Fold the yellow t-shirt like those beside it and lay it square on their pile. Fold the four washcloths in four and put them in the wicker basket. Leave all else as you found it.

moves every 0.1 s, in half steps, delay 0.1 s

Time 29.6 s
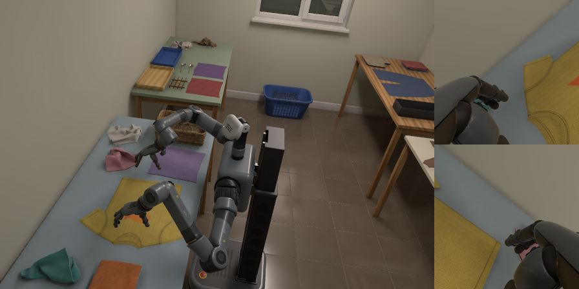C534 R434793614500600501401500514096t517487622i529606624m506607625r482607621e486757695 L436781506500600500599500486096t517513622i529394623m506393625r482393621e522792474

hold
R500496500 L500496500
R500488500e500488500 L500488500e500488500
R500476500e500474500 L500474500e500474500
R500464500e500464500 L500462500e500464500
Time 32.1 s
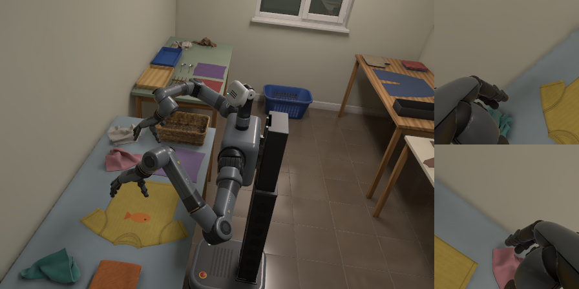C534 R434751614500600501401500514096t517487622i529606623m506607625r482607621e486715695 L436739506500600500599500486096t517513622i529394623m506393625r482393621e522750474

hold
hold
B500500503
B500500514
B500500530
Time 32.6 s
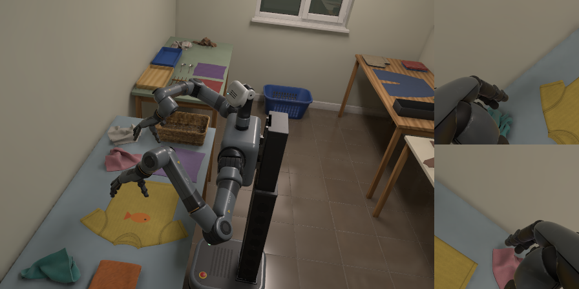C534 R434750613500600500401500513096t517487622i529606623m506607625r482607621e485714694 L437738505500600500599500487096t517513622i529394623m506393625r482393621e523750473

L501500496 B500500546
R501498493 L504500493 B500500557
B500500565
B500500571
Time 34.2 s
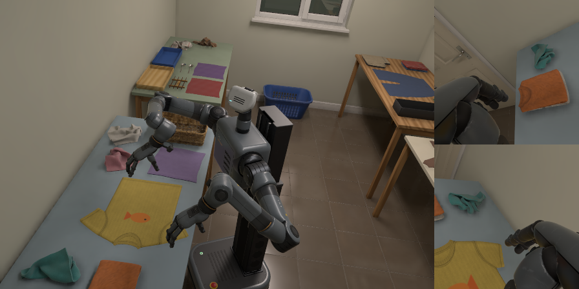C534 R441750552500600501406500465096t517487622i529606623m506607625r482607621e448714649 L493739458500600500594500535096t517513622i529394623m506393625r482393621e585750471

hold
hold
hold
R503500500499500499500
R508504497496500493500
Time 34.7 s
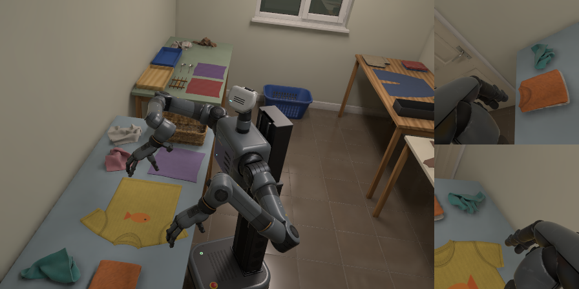C534 R441750552500600500406500465096t517487622i529606623m506607625r482607621e448715649 L493739458500600500594500535096t517513622i529394623m506393625r482393621e585750471

R517508491490502488500
R527510487484504479500e499512513
R538510483478506468500e500512517
R548508479472508460500e501518523
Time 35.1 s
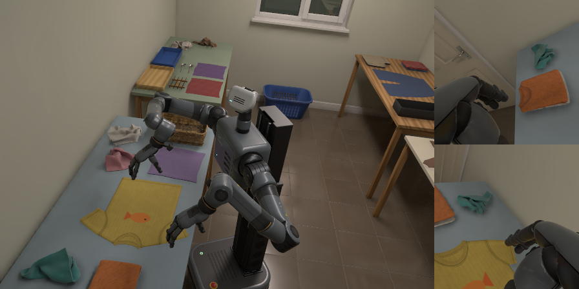C534 R447752549516598489406511467096t517487622i529606623m506607625r482607621e448717651 L494739458500600500594500535096t517513622i529394623m506393625r482393621e585750471

R556502476466512451500e502522524
R562494473463516440500e502530527
R564480473458522430500e505530530
R560462471457530421500e507532537
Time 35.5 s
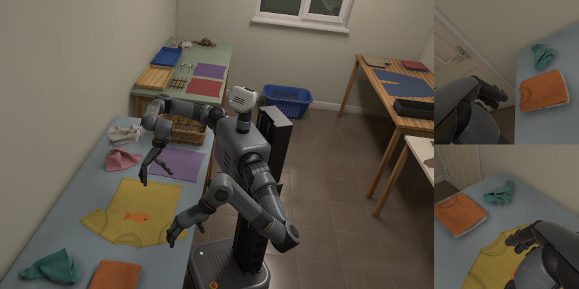C534 R461750542550577461414542471096t517487622i529606623m506607625r482607621e448722656 L494739458500600500594500535096t517513622i529394623m506393625r482393621e585750471

R549442475455536411500e510538539
R535424478456540401500e511538541
R511410483457546391500e515538545
R479402491461552381500e518542545
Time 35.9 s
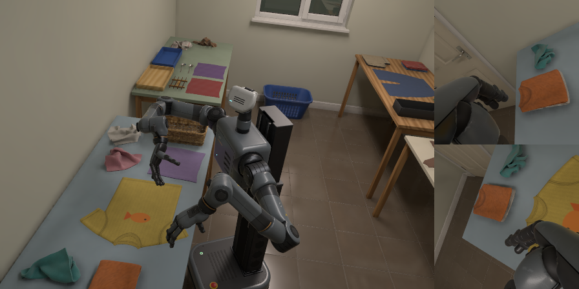C534 R470733536567514427452583472096t517487622i529606623m506607625r482607621e450730664 L494739458500600500594500535096t517513622i529394623m506393625r482393621e585750471

R443402502465554374500e521540545
R407412514467556369500e524538545
R375432527469558364500e527540545
R351460544471560359500e530536544
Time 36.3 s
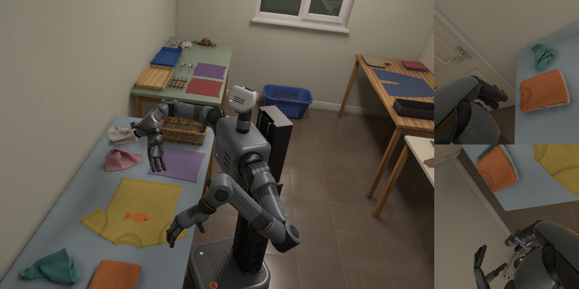C534 R450712538512453413526586457096t517487622i529606623m506607625r482607621e455737674 L494739458500600500594500535096t517513622i529394623m506393625r482393621e585750471

R336496560472560358500e532530547
R331534574473560356500
R337572588474560359500
R354604599474560365500
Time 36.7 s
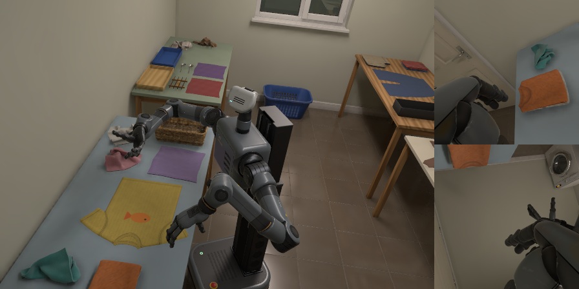C534 R412718553430473435561523424096t517487622i529606623m506607625r482607621e462742683 L494739458500600500594500535096t517513622i529394623m506393625r482393621e585750471

R378632605475562369500
R405648609478562375500e535512536
R438658609480562382500e533512532
R468660607483560390500e533508532
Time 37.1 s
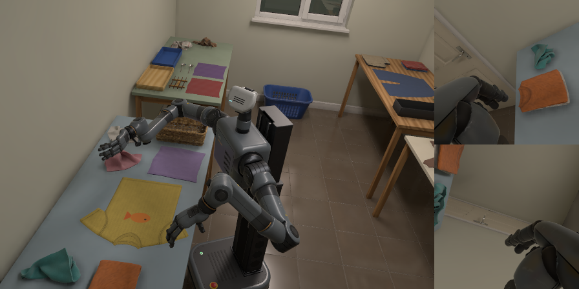C534 R390751576415544470516468407096t517487622i529606623m506607625r482607621e469745691 L494739458500600500594500535096t517513622i529394623m506393625r482393621e585750471

R492654605486560399500e529506525
R513642597489560407500e528504523
R529628591492558415500e523500519
R539610581495554427500e520498516
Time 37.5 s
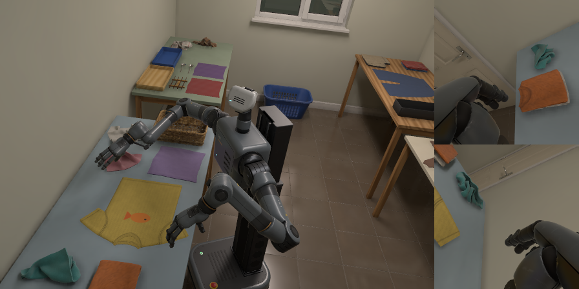C534 R392783598457590493453471417096t517487622i529606623m506607625r482607621e475746696 L494739458500600500594500535096t517513622i529394623m506393625r482393621e585750471

R542590570497548439500e519496515
R541572555500540450500
R537554543500530462500
R528536529501520473500
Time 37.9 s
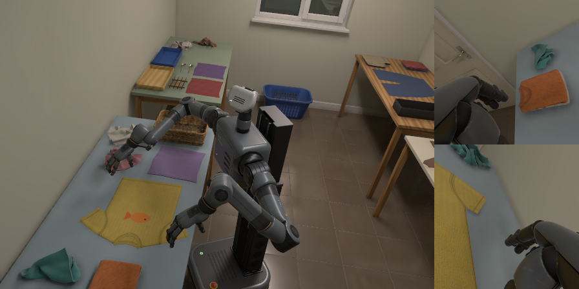C534 R402800611493600499424494436096t517487622i529606623m506607625r482607621e479745699 L494739458500600500594500535096t517513622i529394623m506393625r482393621e585750471

R516520518501512484500
R507506507501506493500
hold
R500500500
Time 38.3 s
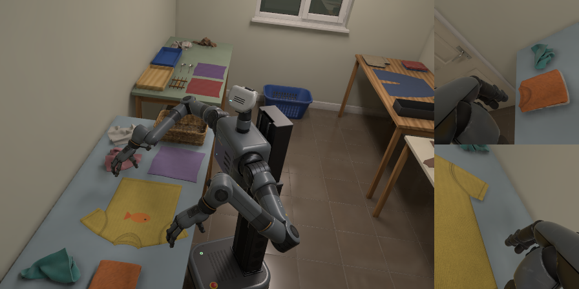C534 R405802613500600500420500441096t517487622i529606623m506607625r482607621e480744699 L494739458500600500594500535096t517513622i529394623m506393625r482393621e585750471

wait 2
L499502501
L494506503
L487514505503502500500e490510499
L479524508506504500500e484516499
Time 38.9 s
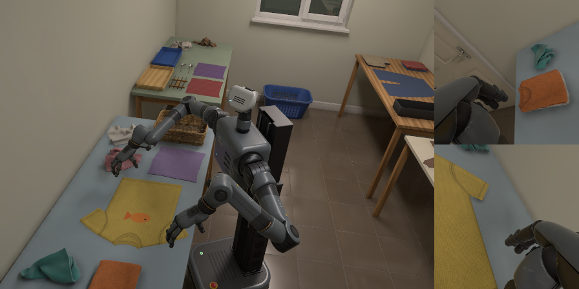C534 R405802613500600500420500440096t517487622i529606623m506607625r482607621e479745699 L493740459500600500594500535096t517513622i529394623m506393625r482393621e584751471

L472534512507504501500e484524502
L464540518507504501500e479526502
L457548525508506500500e473528502
L447554535508510500500e468530502
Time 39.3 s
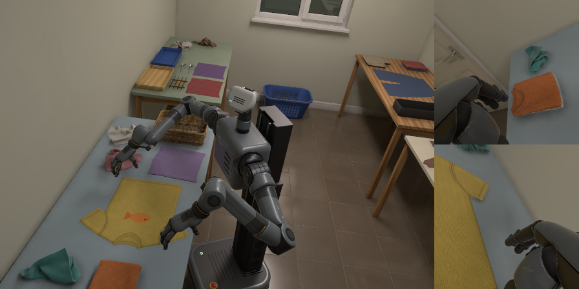C534 R405802613500600500420500440096t517487622i529606623m506607625r482607621e479744699 L486747462500600505595499532096t517513622i529394623m506393625r482393621e579756471

L439560547510512501500e459538505
L432562560510514501500e452540507
L430564574510516501500e449538510
L426564590510520501500e445538511
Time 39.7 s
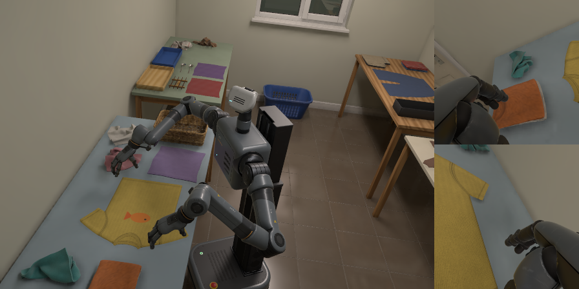C534 R405802613500600500420500440096t517487622i529606623m506607625r482607621e479744699 L473760473501599512597496523096t517513622i529394623m506393625r482393621e569763472

L424562607509524503500e440538514
R500500500 L426558622509526503500e434536517
L432554639507528504500e430532522
L438550653504532504500
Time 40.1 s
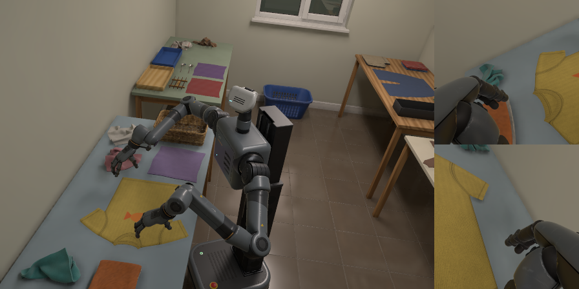C534 R405802613500600500420500440096t517487622i529606623m506607625r482607621e479745699 L457774497504598518600495504096t517513622i529394623m506393625r482393621e555770476

L449544664503534506500
L462540671502536504500e426520532
L477536676500538506500e426512532
L492532677499538507500e430506533
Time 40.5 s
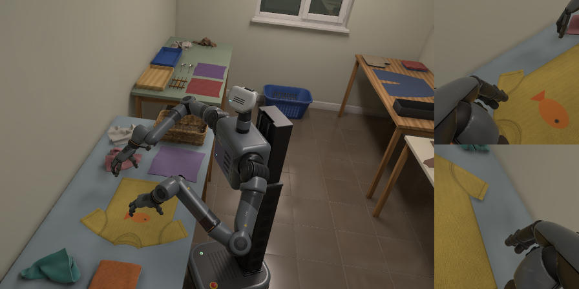C534 R404802613500600500420500440096t517487622i529606623m506607625r482607621e479745699 L447783533506598517598497478096t517513622i529394623m506393625r482393621e538774482

L509530671497538509500e434504534
L523528662496538507500e437500534
L535530649496538507500e442498536
L545530636495536509500e447494533
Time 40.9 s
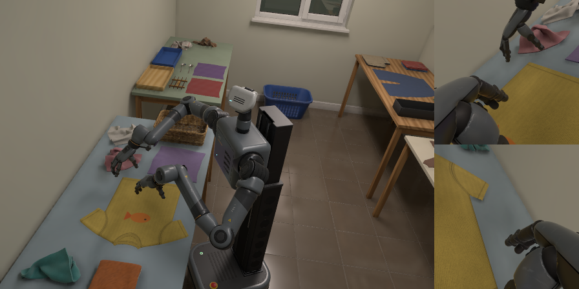C534 R405802613500600500420500440096t517487622i529606623m506607625r482607621e479745699 L449790568506599512588500452096t517513622i529394623m506393625r482393621e524774490

L550528622493534507500e451492531
L552528605493532507500e457490531
L553528586495530506500e464490526
L551526571495526506500e471492522
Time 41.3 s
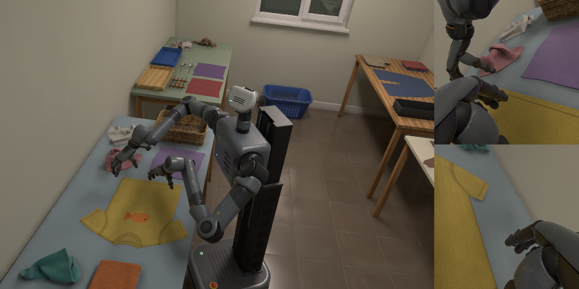C534 R404802613500600500420500440096t517487622i529606623m506607625r482607621e479745699 L459797593503600505573501432096t517513622i529394623m506393625r482393621e514772496

L544522555496520504500e475492520
L538518541497516503500e481492515
L531516529497514503500e486494512
L519510518e492496509
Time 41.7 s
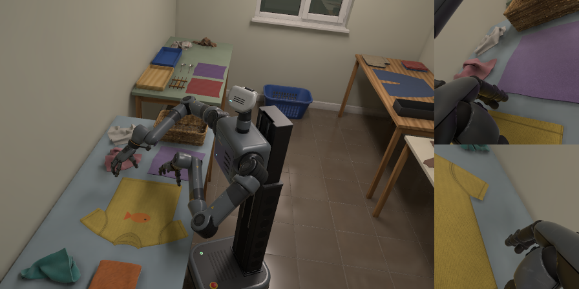C534 R405802613500600500420500440096t517487622i529606623m506607625r482607621e479745699 L468801604500600501562500422096t517513622i529394623m506393625r482393621e510770500

L509504508500504500500e496498504
Le499500501
hold
hold
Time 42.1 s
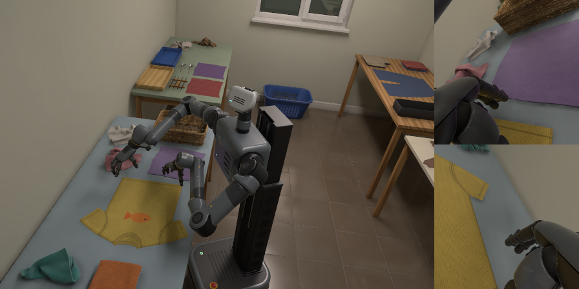C534 R405802613500600500420500440096t517487622i529606623m506607625r482607621e479745699 L470802605500600500560500420096t517513622i529394623m506393625r482393621e509770500

hold
R501504499t500505501i499495501m500494500r501494500 L500504500t500495501i499505501m500506500r501506500
R501510499t500511502i499489501m500489500r501489500 L500510500t500489502i499511501m500511500r501511500
R500514497t500511501i499489501m500488500r501488500 L500514500t500490501i499511501m500512500r501512500
R500516497t500512500i499488500m500488500r501488500 L500516500t500488500i499512500m500512500r501512500
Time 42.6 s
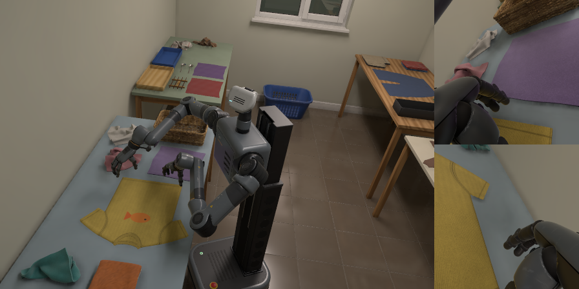C534 R405804613500600500420500440083t517497624i528595625m506597625r483596621e479746699 L470804605500600500560500420083t517503624i528405625m506403625r483403621e510771500

R500518497t500511500i499488500m500488500r501488500 L500518500t500489500i499512500m500512500r501512500
R501520499t500512500i499489500m500488500r501488500 L500520500t500488500i499511500m500512500r501512500
R501522499t500506500i500499500m500499500r501494500 L500522500t500495500i500501500m500501500r501506500
R500522497t500515499i500495500m500497500r500496500 L500522500t500486500i500505500m500503500r500505500
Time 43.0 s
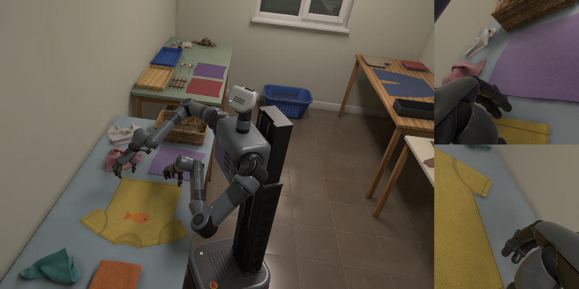C534 R405808612500600500420500440058t517510624i527584625m506584625r484583621e479749698 L470809605500600500560500420058t517491624i527416625m506416625r484417621e511772500

R500522497t500503500i500496500m500496500r500498500 L500522500t500497500i500504500m500504500
R500522497t500506500i500495500m500496500r500498500 L501522499t500494500m500503500
R501520499501500501500t501515498i499489499m500492499 L501520499t501485498i499510499m500507499
R501516499t500498500i500500499m500499500 L500516500t500502500i500500499m500502500
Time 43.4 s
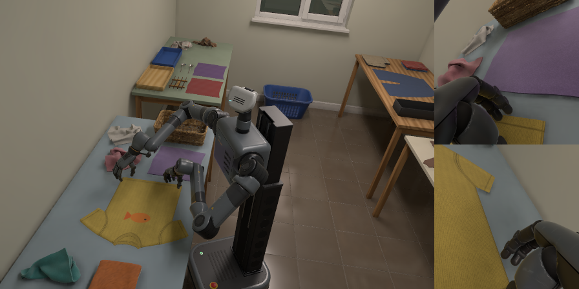C534 R405813612500600500420500440042t517520623i526577625m506580624r484581621e479752697 L470813605500600500560500420043t517481623i526422625m506419624r484420621e513774500

R501514499i500503500 L500514500499500501500i500498500
R500512497 L500512500
Lm500499500
R500500500 Lt500501500
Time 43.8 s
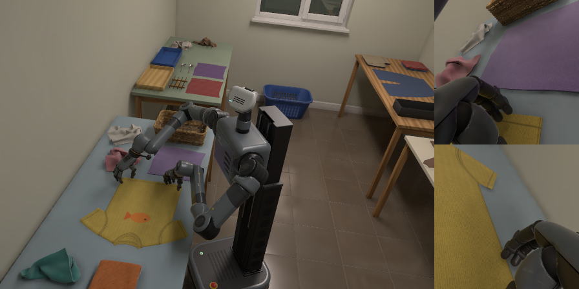C534 R405816611500600500420500440049t517515623i527580625m506580625r484581621e479753697 L470816605500600500560500420049t517486624i527420625m506420625r484420621e513775501

Rt500499500
hold
R500500500
R500502500 L500502500
R500504500 L500504500
R500506500 L500506500
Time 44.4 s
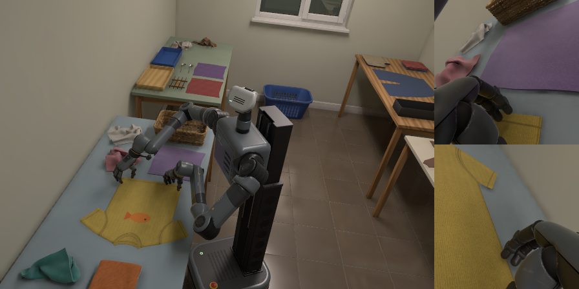C534 R405816611500600501420500440050t517514623i527580625m506580625r484581621e480753697 L470816605500600500560500420050t517486624i527420625m506420625r484420621e513775501

R500506500 L500506500
R500506500 L500506500
R500506500 L500506500
R501506499 L500506500
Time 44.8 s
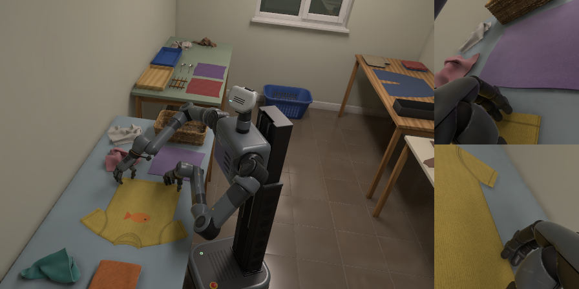C534 R405817611500600501420500440050t517514623i527580625m506580625r484581621e480754696 L470817605500600500560500420050t517486624i527420625m506420625r484420621e514776501

R501506499 L500504500
R500506500 L500504500
R500506500 L500504500
L501504499
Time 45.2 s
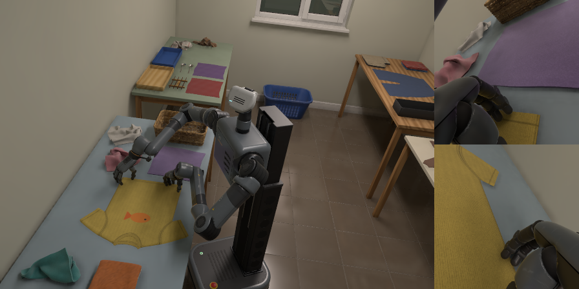C534 R405818611500600500420500440050t517514623i527580625m506580625r484581621e480755696 L470818605500600500560500420050t517486624i527420625m506420625r484420621e514776501

hold
L500500500
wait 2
L500502500
R500504500 L500504500
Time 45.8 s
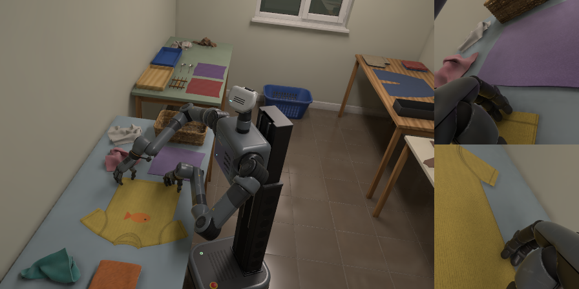C534 R405818611500600500420500440050t517514623i527580625m506580625r484581621e480755696 L470819605500600500560500420050t517486624i527420625m506420625r484420621e514776501

R500506500 L500506500
L500506500
Ri500501500 L499508499
hold
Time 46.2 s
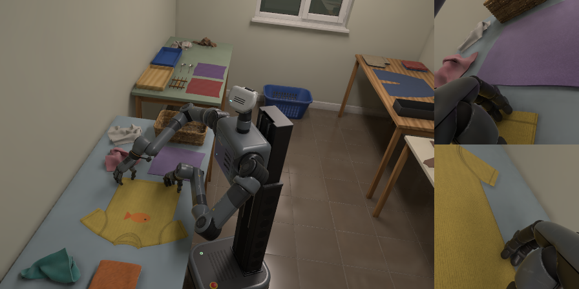C534 R405818611499600500420500440050t517513623i527579625m506580625r484581621e480755696 L470819605499600500560501420050t517487624i527421625m506420624r484420621e514776501

R501508501 Li500499500
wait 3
Rt500500501
Rm500499500
hold
hold
Rt500505499i500495500m500495500r500495500 Lt500495500i500505500m500505500r500505500
R503508500 L497506500
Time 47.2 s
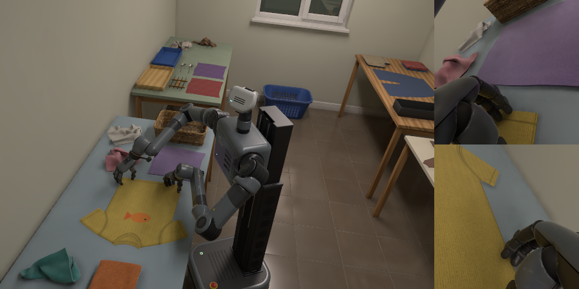C534 R405818611499600500420500440049t517514624i527580625m506579625r484580621e480755696 L470819605499600500560501420050t517487624i527420625m506420624r484420621e514776501

Rm500495500r500495500 L494506500t500495500m500505500r500505500
R504506501t500504500i500495500m500495500r500495500 L493506499t500495500i500505500m500505500r500505500
R507506501t500504500m500495500r500495500 Li500504500m500505500r500505500
R506508500i500496500m500495500r500495500 L496506499t500496500i500504500m500505500r500505500
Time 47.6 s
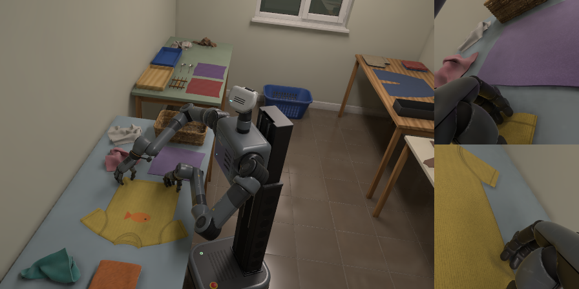C534 R405818611499600500420500440038t516519623i526574625m506573625r485573621e480755696 L469819606499600500560500420038t517482624i526426624m506427624r485427621e514776501

R504508501t500504500i500496500m500495500r500495500 L494506500t500495500i500504500m500505500r500505500
R504508501i500496500m500495500r500495500 L494506500t500495500i500504500m500505500r500505500
R504508501t501504500i500496500m500495500r500495500 L493506499t500495500i500504500m500505500r500505500
R506508500t501504500i500496500m500495500r500495500 Lt500494500i500504500m500505500r500505500
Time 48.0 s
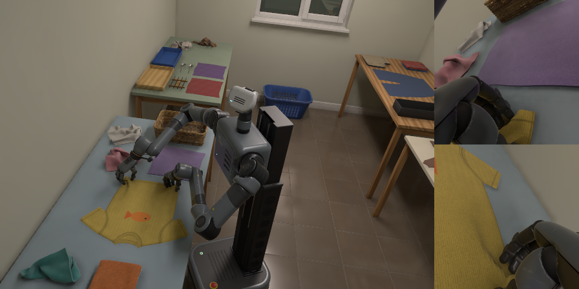C534 R406819611499600500420499440030t516522623i526570624m506567625r486567621e481755697 L468819606499600500560500420029t517477624i526431624m506433624r486433621e513776502

R506508500t501504500i500496500m500495500r500495500 L494506500t500494500i500504500m500505500r500505500
R506508500t501504500i500496500m500494500r500494500 L494506500t500494499i500504500m500505500r500505500
R504506501t500504500i500496500m500494500r500494500 L493506499t500494499i500504500m500505500r500505500
R504506501t500504500i500496500m500494499r501494500 L493506499t500495500i500504500m500505500r500505500
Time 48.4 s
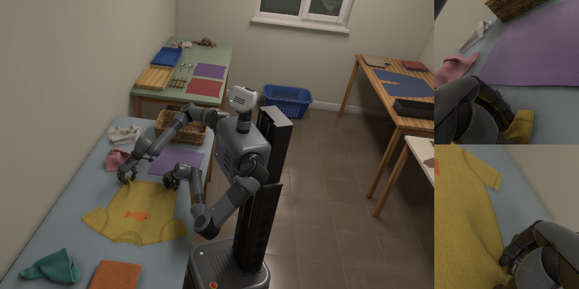C534 R407818611499600500420500440020t516527623i525565624m506560625r486560621e481755697 L467819606499600500560500420017t516471624i525436624m506438624r486440621e513776502

R506508500t500505500i500496500m500494499r501494500 Li500503500m500505500r500506500
Rt501505500i500496500m500495500r501494500 L496506499t500496500i500503500m500505500r501506500
R506506500t501505500i500496500m500496500r501494500 L494506500t500495500i500503501m500505500r501506500
Rt501505500i500496500m500495500r501494499 L493506499t500495500i500503501m500505500r501506500
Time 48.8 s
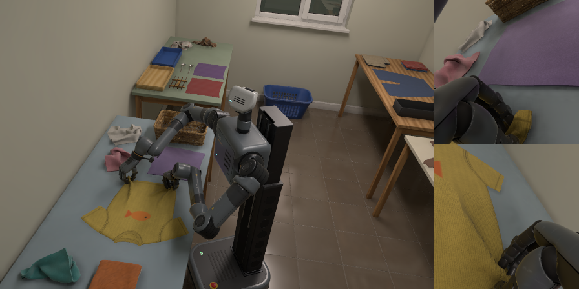C534 R408818611499600500420500440010t516531624i525561624m506553625r487553621e481755697 L466819606499600500560500420007t516467624i525441624m506445625r487447621e513776502

R503508500t501505500i500496500m500495500 Lt500495500i500504500m500505500r500505499
Rt500506500i500495500m500495500 L497508497t501494500i500505500m500505500
Rt500506500i500495500r500499500 Lt501493499i500505500m500506499
Rt501502499i499494500 Lt501497499i499505500m500501499
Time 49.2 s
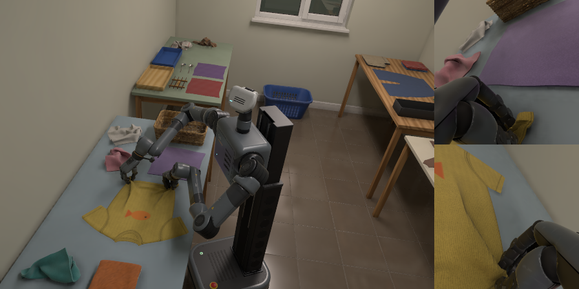C534 R409818611499600500420500440002t516534624i524557625m506550626r487548621e481755697 L466819606499600500560501420001t516464625i524446625m506448626r487452621e512776502

Rt501502499i499493500 Li499507499
Ri499493499 Lt502484495i499507497m500505497
Rt501510498i500495498m500497498 Lt503473490i499512494m500509496
Rt502521493i499491495m500494496 Lt505465485i499516492m500512495
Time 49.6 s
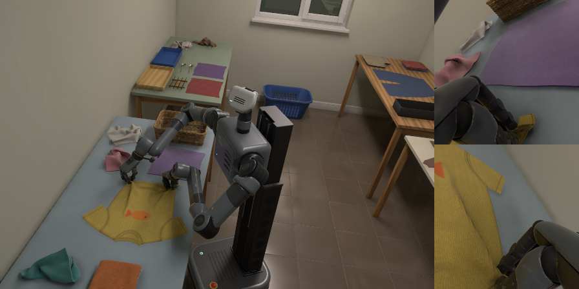C534 R409818611499600500420500440000t516534624i524551625m506549626r487547621e481755697 L466819606499600500560501420000t516464624i524448625m506448625r487452621e512776502

Rt504531487i499485492m500490494
Rt504532486i499484492m500489494 L499508499
hold
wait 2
R500496500 L498496496
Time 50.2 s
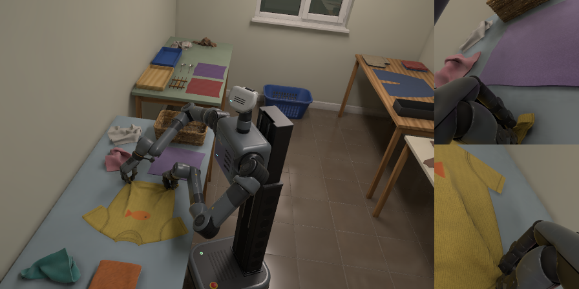C534 R409818611499600501420500440000t516537624i524551624m506550625r487547621e481755697 L466819606499600500560501420000t516463624i524448625m506448626r487452621e512776503

R499486499 L498484493
R497472494 L497470494
R498462493 L497460494500500497500
R500454492499498499500 L498454493
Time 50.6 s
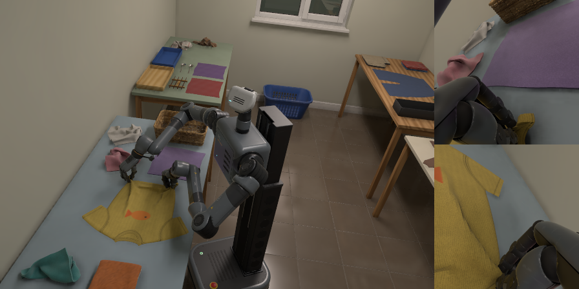C534 R409813610500600500420500440000t516537624i524552624m506550626r487547621e481753698 L465813605500600500560500420000t516462624i524447625m506448626r487452621e511773501

R500452492 L500450492
R497450492 L498448490
R497448492 L497446492
R498446490 L497448492
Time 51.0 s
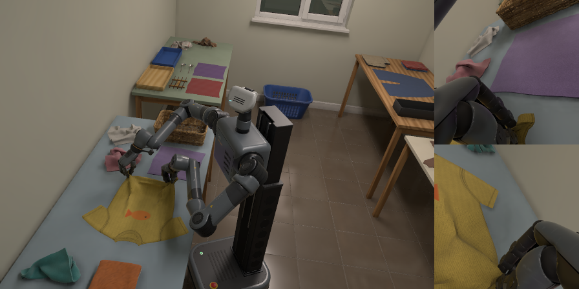C534 R408803608500600500420500440000t516537624i524552624m506550626r487547621e479748698 L465802603501600500560499420000t516462624i524447625m506448626r487452621e508769500

R497448492 L497448492
R495452490 L497452492
R495456490 L497458492
R498464493 L498466493
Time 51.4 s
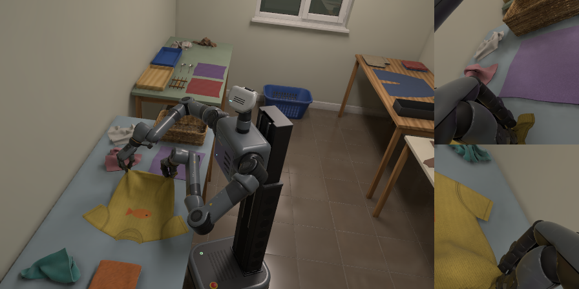C534 R408792606501600500420500440000t516537624i524552624m506550626r487547621e477744697 L464792601501600500560499420000t516462624i524447625m506448626r487452621e506764498

R498470496 L497472494
R499484499 L500484497
hold
L500500500
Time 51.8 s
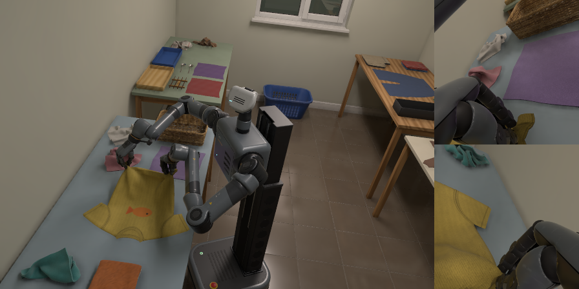C534 R407788606500600500420500440000t516537624i524552624m506550626r487547621e476743697 L464788601501600500560499420000t516462624i524447625m506448626r487452621e505763498

hold
hold
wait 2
R498486496 L500488497
R498472493 L498472493
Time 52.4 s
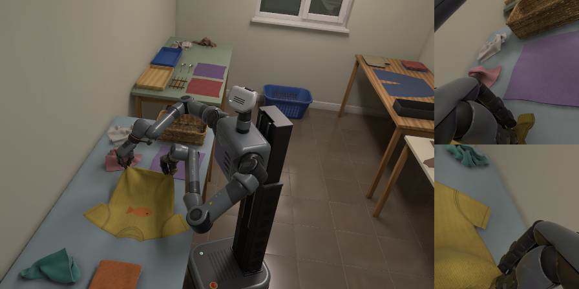C534 R407787605501600500420500440000t516537624i524552624m506550626r487547621e476743697 L464787600501600500560499420000t516462624i524447625m506448626r487452621e505762498

R498460490 L497462492499500501500
R497454492 L497456492
R497448492 L497450492
R496442493500502500500 L497444492
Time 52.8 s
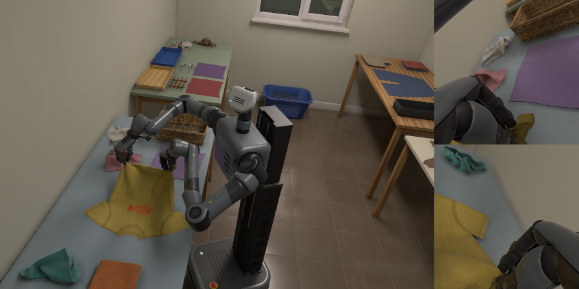C534 R407778603500600500420500440000t516537624i524552624m506550626r487547621e473740695 L463778599500600499560499420000t516462624i524447625m506448626r487452621e503758497

R496438493e489474495 L496438493
R496434493 L496434493
R497430494 L496430496
R497428497 L496428499
